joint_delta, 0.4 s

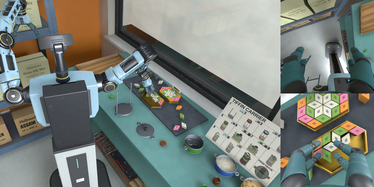R joints 9 132 -56 120 -97 48 35, 227 -606 56, -13 -42 -90, -96 29 0, 31, tips 19 -24 131, 19 24 131, -19 24 131, -19 -25 131. L joints 143 9 -134 43 -33 111 -67, 511 164 439, 0 0 -100, 0 -100 0, 112, tips 19 66 131, 19 -66 131, -19 -66 131, -19 66 131. Torso joints 633. Base. Camera -946 9 1083, 71 -32 -62, -35 -93 8

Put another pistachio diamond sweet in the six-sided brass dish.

R504506535498530530480501t500500500i500500500m500500500r500500500
